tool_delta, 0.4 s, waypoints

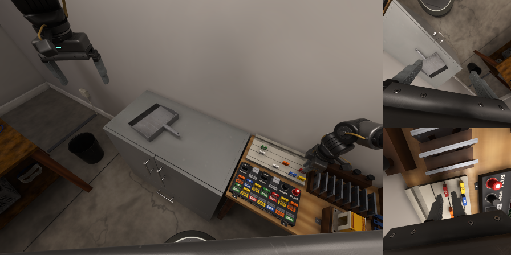R 539 732 333, -1 100 0, -51 -1 -86, 21. L -314 298 411, 0 100 0, -100 0 -5, 110. Base. Camera 805, 0 79 62, 100 0 0

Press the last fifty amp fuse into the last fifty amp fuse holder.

R502496510501500500500 L500501500 B500500500
